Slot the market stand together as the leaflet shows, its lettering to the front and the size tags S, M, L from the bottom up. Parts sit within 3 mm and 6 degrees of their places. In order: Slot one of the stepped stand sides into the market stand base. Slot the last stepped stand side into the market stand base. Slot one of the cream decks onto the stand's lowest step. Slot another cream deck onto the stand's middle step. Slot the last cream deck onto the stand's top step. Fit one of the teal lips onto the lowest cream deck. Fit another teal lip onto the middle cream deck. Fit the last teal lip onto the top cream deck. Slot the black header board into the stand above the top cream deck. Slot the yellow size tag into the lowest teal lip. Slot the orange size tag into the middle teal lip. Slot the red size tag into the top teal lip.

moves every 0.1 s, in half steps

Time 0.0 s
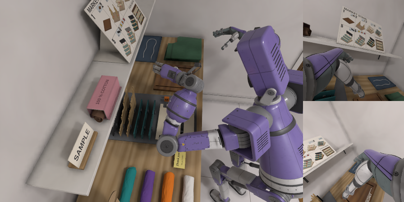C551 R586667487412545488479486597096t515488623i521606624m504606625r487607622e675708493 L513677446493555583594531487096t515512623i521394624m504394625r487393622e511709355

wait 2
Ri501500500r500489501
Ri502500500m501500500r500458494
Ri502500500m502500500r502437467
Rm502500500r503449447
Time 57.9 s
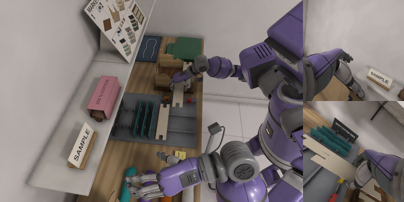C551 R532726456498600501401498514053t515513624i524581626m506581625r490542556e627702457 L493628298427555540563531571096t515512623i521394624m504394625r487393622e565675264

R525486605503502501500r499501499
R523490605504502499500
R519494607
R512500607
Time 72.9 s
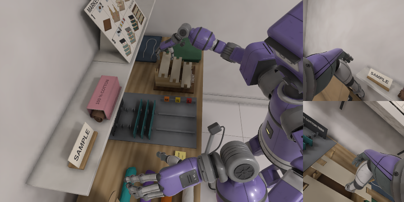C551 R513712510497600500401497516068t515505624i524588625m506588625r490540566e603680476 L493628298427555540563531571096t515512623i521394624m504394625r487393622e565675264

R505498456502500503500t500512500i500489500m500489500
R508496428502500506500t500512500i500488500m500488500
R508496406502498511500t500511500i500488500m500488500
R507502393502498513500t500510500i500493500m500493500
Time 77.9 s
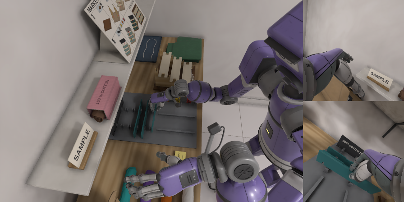C551 R497731423483598503403482514001t515537624i524553626m506553625r490542556e597716432 L493628297427555540563531571096t515512623i521394624m504394625r487393622e565675264

R564450568
R565452570
R566456572499502498500
R565462575
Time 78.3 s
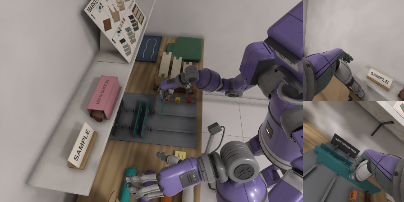C551 R511720437483598503403482515001t515537624i524553626m506553625r490542556e608713442 L493628298427555540563531571096t515512623i521394624m504394625r487393622e565675264

R567470578
R568480580
R567488581e567482519
R567498585502502499500e568484509
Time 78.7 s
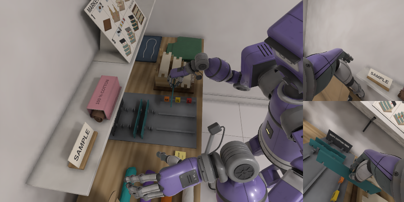C551 R525716454483598502403483515001t516537624i524553626m506553625r490542556e622709449 L493628298427555540563531571096t515512623i521394624m504394625r487393622e565675264

R564506585e564484504
R563512586
R564518587
R561522587
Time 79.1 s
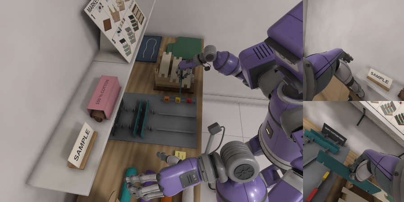C551 R539718472483598503403483516001t516537624i524553626m506553625r490542556e635705449 L493628298427555540563531571096t515512623i521394624m504394625r487393622e565675264

R561526587
R559528583
R558530586501502497500e524488501
R554530579
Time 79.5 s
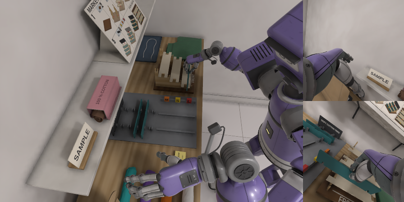C551 R551723490483599503403483516001t516537624i524553626m506553625r490542556e643702450 L493628297427555540563531571096t515512623i521394624m504394625r487393622e565675264

R550530573
R537526557
R524520537
R512512518
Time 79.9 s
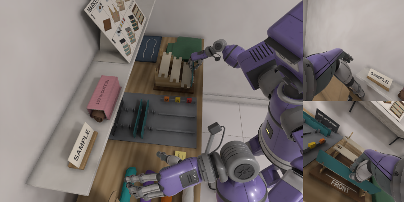C551 R559729502484599503403484516001t516537624i524553626m506553625r490542556e644700451 L493628298427555540563531571096t515512623i521394624m504394625r487393622e565675264

hold
hold
hold
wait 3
R497506499499500498500
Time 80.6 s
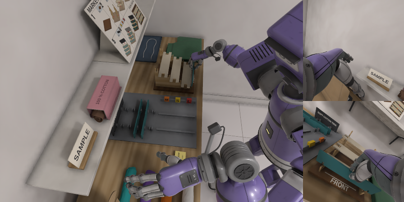C551 R560730503484599503403484516001t516537624i524553626m506553625r490542556e644700451 L493628298427555540563531571096t515512623i521394624m504394625r487393622e565675264

R496514501499500496500
R494516502t501517494m500493497r500501500
R496512501
R496510501
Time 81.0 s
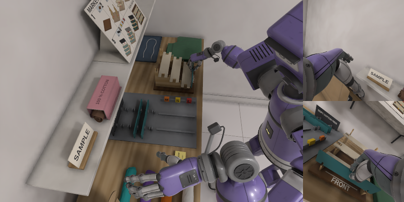C551 R559732503486599503402486516001t515537624i524553626m507554626r490543556e643700451 L493628298427555540563531571096t515512623i521394624m504394625r487393622e565675264

R496512501
R496514501
R497516499
R500512500
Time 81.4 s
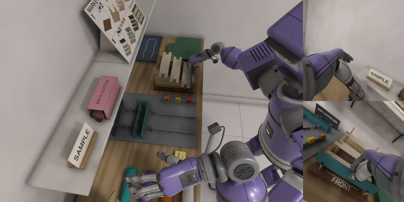C551 R558735503486599503402486516001t515537624i524553626m507553626r490543556e642701451 L493628298427555540563531571096t515512623i521394624m504394625r487393622e565675264

hold
R500500500
hold
hold
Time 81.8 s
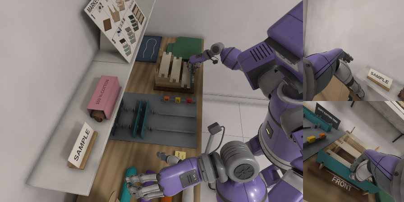C551 R558736503486599503402486516001t515537624i524553626m507553626r490543556e642701451 L493628298427555540563531571096t515512623i521394624m504394625r487393622e565675264

R498502501502500499500
hold
R500506500503500501500
R500508500
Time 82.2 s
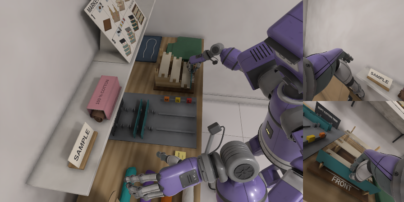C551 R558737503486599504402486516001t515537624i524553626m507553626r490543556e642701451 L493628298427555540563531571096t515512623i521394624m504394625r487393622e565675264

R500510500
R500510500
R500514500
R500518500
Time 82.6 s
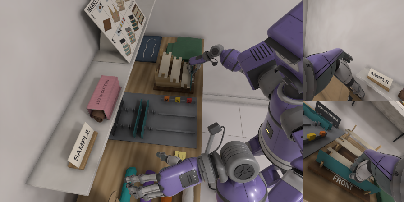C551 R558739503486599504402486516001t515537624i524553626m507553626r490543556e642702450 L493628298427555540563531571096t515512623i521394624m504394625r487393622e565675264

R500512500
Rt502517493i497491496m499493496
R500502500
hold
